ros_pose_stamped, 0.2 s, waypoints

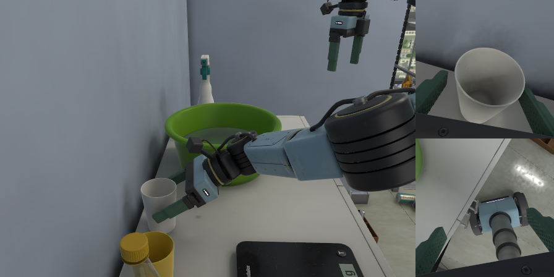R 420 41 1140, 0 0 -100, 0 -100 0, 110. L 495 600 928, 55 66 -51, 77 -64 0, 98. Camera -11 919 1345, 68 -60 -42, -67 -74 -2
right_pose: {position: {x: 0.4199, y: 0.0406, z: 1.1403}, orientation: {x: -1.000, y: 0.000, z: 0.000, w: 0.000}}
right_gripper: {position: 0.1100}
left_pose: {position: {x: 0.4951, y: 0.5997, z: 0.9276}, orientation: {x: -0.787, y: -0.368, z: -0.450, w: 0.208}}
left_gripper: {position: 0.0976}

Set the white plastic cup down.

right_pose: {position: {x: 0.4199, y: 0.0407, z: 1.1404}, orientation: {x: -1.000, y: 0.000, z: 0.000, w: 0.000}}
left_pose: {position: {x: 0.4900, y: 0.5939, z: 0.9583}, orientation: {x: -0.787, y: -0.369, z: -0.449, w: 0.207}}
